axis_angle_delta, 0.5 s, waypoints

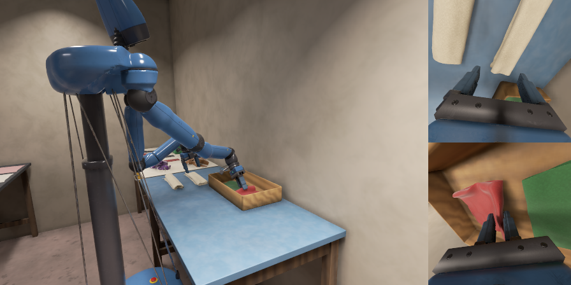R 615 -27 40, 16 -53 -83, 0 85 -53, 21. L 406 280 111, 26 0 -97, 93 27 25, 82. Base. Camera -11 -1195 541, 36 92 -17, 93 -37 -4

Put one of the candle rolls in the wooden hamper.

right position: -0.1 0.1 0.3; rotation: 0.99 0.09 -0.06 0.6; gripper: 2.4
left position: 0.0 0.0 0.0; rotation: 0.36 0.32 0.88 0.2
